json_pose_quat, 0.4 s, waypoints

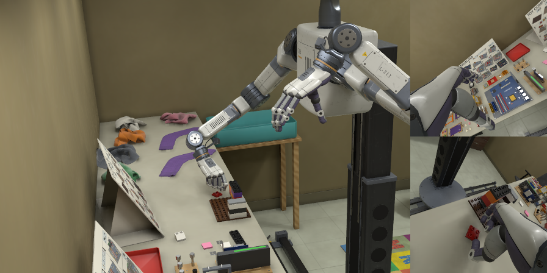R 406 -289 24, 0 1 -100, -49 87 1, 25, tips 16 19 106, 16 75 107, 7 44 74, -10 40 66, -21 39 60. L 311 450 537, 0 0 -100, -100 0 0, 96, tips 15 12 123, 21 -106 124, 4 -106 125, -13 -107 122, -28 -104 102. Base. Camera 715 1605 948, -14 -93 -34, -98 17 -7
{"right": {"position": [0.406, -0.289, 0.024], "rotation": [0.001, -0.253, 0.967, 0.003], "gripper": 0.025, "thumb": [0.016, 0.019, 0.106], "index": [0.016, 0.075, 0.107], "middle": [0.007, 0.044, 0.074], "ring": [-0.010, 0.040, 0.066], "little": [-0.021, 0.039, 0.060]}, "left": {"position": [0.311, 0.450, 0.537], "rotation": [0.000, -0.707, 0.707, 0.000], "gripper": 0.096, "thumb": [0.015, 0.012, 0.123], "index": [0.021, -0.106, 0.124], "middle": [0.004, -0.106, 0.125], "ring": [-0.013, -0.107, 0.122], "little": [-0.028, -0.104, 0.102]}, "base": [0.000, 0.000, 0.000]}

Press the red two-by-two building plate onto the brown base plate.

{"right": {"position": [0.405, -0.289, -0.001], "rotation": [-0.001, -0.253, 0.967, -0.003], "thumb": [0.017, 0.018, 0.106], "ring": [-0.010, 0.041, 0.066]}, "left": {"position": [0.311, 0.451, 0.537]}}
